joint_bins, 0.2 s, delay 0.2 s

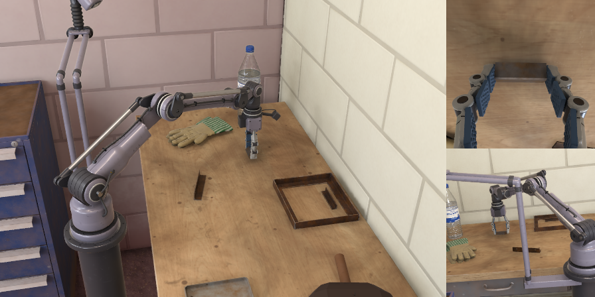R joints -35 66 105 0 90 35, 540 381 36, 0 -1 -100, 0 -100 1, 59. Camera 126 -1167 1020, 17 84 -52, 98 -20 0

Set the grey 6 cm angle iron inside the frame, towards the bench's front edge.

129 126 124 128 128 127 120
